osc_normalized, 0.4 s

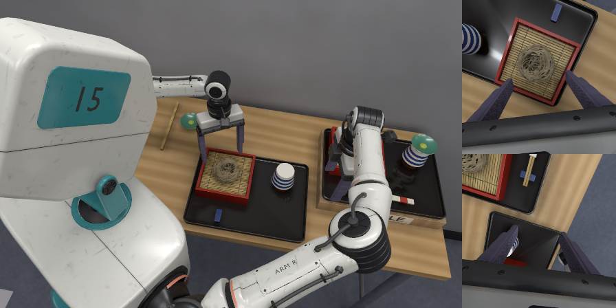R 582 -231 1020, 0 0 -100, -73 -68 0, 86. L 484 96 932, -8 -16 -98, -89 45 0, 108. Base. Camera -6 -346 1866, 44 37 -82, 68 -73 4

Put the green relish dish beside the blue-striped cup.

[-0.001, -0.489, 0.001, 0.000, 0.000, 0.000, -0.34, 0.202, 0.603, -0.112, 0.368, -0.197, 0.001, -0.68, 0.000, 0.000, 0.000]
